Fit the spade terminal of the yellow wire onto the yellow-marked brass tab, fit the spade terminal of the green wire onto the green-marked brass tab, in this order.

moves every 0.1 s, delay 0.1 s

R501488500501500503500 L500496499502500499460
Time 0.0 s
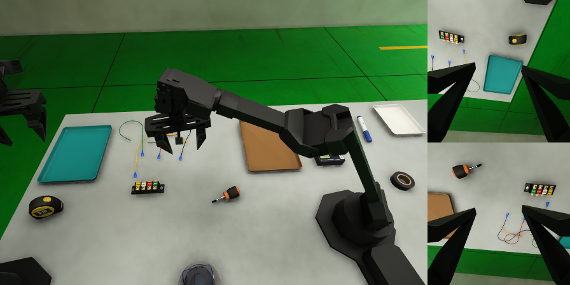C550 R476621343501600500402501479066 L394598332500600499402499479066

R505484501501500504500 L502500501501500500460
R513479503501500505500 L506508503500500500460
R526474506502500506500 L513518506500501499460
R540470510 L519530510499501499467
R552473512 L526540514
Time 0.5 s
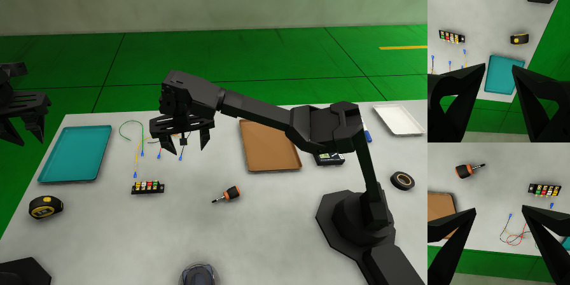C550 R480621344502600499402502478066 L396601333500600499402500479034

R558479514 L532549518500501499500
R557483514502501505500 L536555521
R551484512 L539558522500502499500
R541485509 L539559521500502499500
R530485506 L538559520501502498500
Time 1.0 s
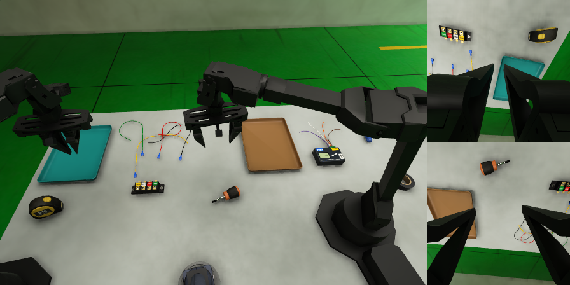C550 R500620348501600500402501479066 L408620341501600499402501481014

R520485503502500504500 L538557521
L539554523502501498500
L538550523502501498500
L536545522502502498500
L531537520
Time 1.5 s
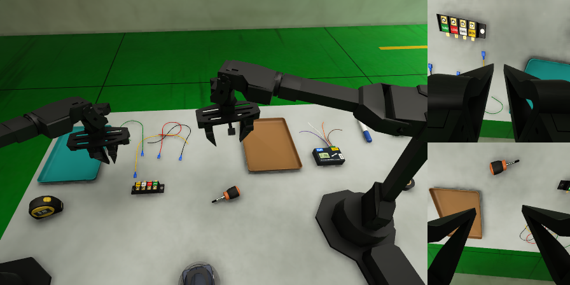C550 R505620349501600500402501479066 L422643349502600500402502482014

L526530517
L521522514
L516515511502500498500
L511508509
hold
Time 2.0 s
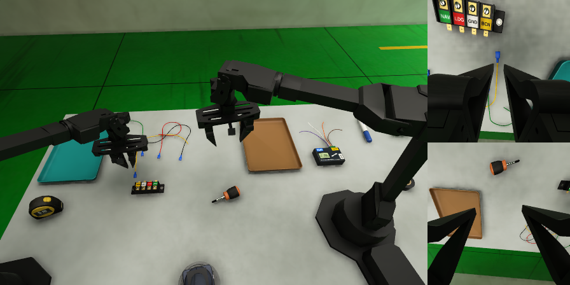C550 R506620349501600500402501479066 L430655353503600500401503484014

hold
hold
L504496504
L501503504501500499500
L499511504500499499500
L498520506
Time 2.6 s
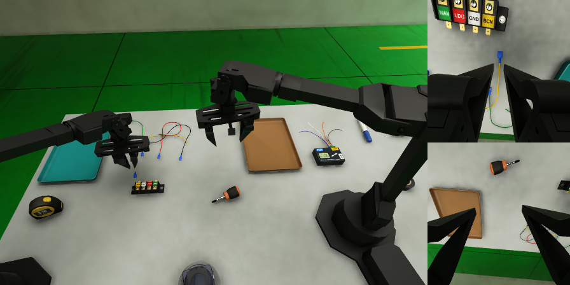C550 R506620349501600500402501479066 L430656354503600500401503484014

L497525507500498500500
L497526506
L498523505
L498518503
L499512502
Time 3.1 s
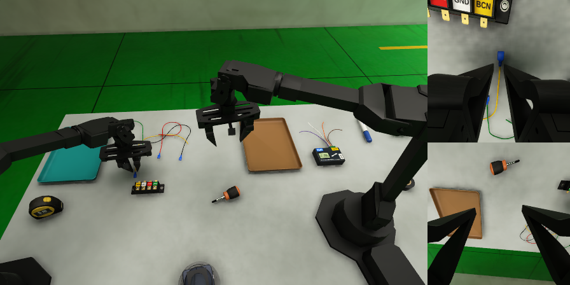C550 R506620349501600500402501479066 L430665356503600499402503482014

L499507502
R502485501
hold
hold
L499505502501499500493
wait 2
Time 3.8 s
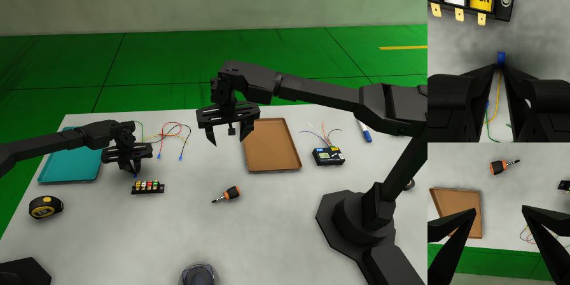C550 R506620349501600500402501479066 L430667356503600500402503482007

L499505501
L499505501500499500495
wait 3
L501495502501500499500
L505476504503501498500
L509469504504503497500
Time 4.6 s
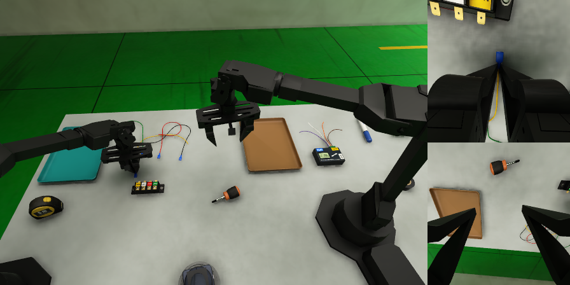C550 R506620349501600500402501479066 L430667356503600500402503482003

L513472503502507498500
L518476503503509498500
L521482502503509498500
R502485501 L520483499
L515480495504504497500
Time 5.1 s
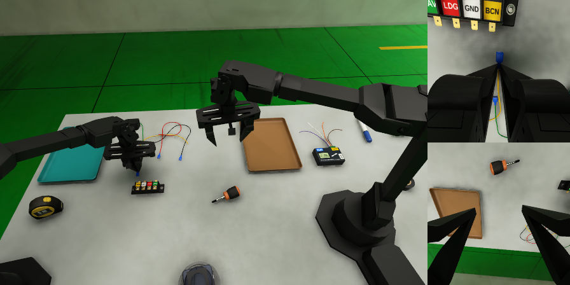C550 R506620349501600500402501479066 L434663355503600499400503491003

L510480494504502497500
L507480494
hold
hold
hold
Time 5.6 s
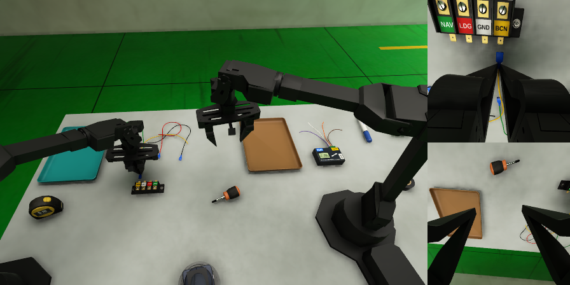C550 R506620349501600500402501479066 L436663353503600499400503493003

hold
L504483503
L504486503
L504488503503500498500
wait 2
L503483501503500497500
L503480500504500497500
L502479499
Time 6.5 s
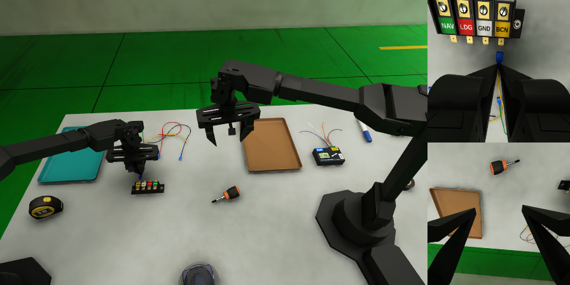C550 R506620349501600500402501479066 L436663353504600499400503493003

L503478499
hold
L504481502
L504485503
L504488503503500498500
L504489503
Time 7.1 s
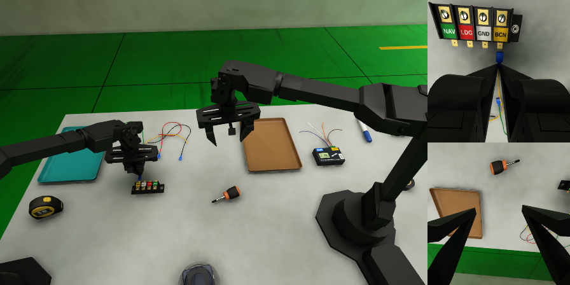C550 R506620349501600500402501479066 L436663351504600499400504493003

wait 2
L503488501502499499500
L503488500
L503488499501499499500
L503489498501500499500
L505490494500501499500
L507492490498501500500
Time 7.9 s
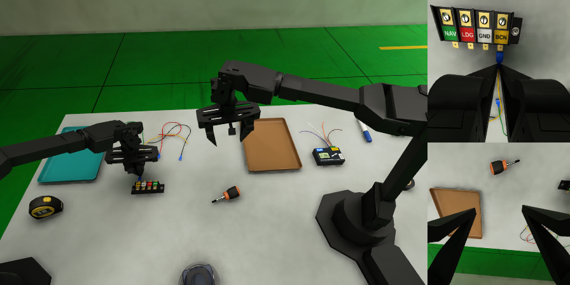C550 R506620349501600500402501479066 L436663351503600499400503492003

L507492489
L507492490
hold
hold
L508496484496503500500
L510500477494503501500
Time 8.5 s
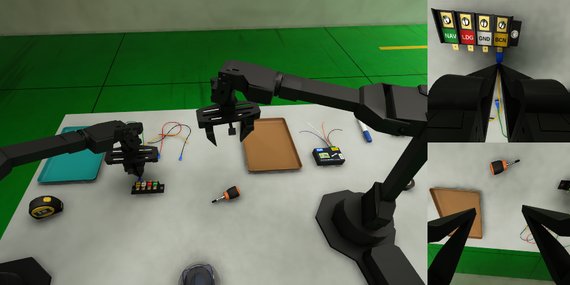C550 R506620349501600500402501479066 L436663350502600498400502491003

L510504470491504502500
L511507465490504503500
L511508464490504503500
hold
L511508468
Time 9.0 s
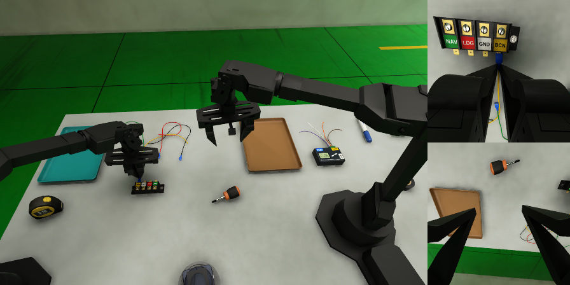C550 R506620349501600500402501479066 L436663349501600496400501491003

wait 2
L508499482496503500500
L506493494500502499500
L505498495499502500500
L504505493498502500500
L504506493
hold
L505499494499502500500
L505492496501501499500
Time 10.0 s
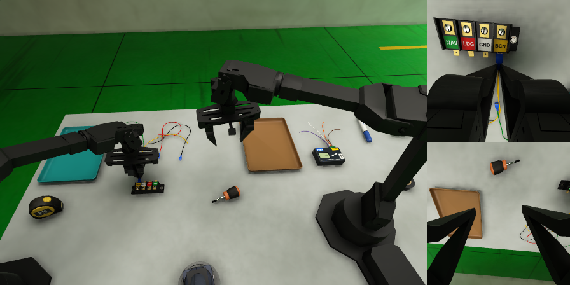C550 R506620349501600500402501479066 L436663348501600496400501492003

L505491496
hold
L505490496501501498500
hold
hold
L506495489498502499500
L508499481496503500500
L509503473493503501500
L510507466490504502500
L510507465
L510507466
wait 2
R500492500501500502500 L502491503502500499500
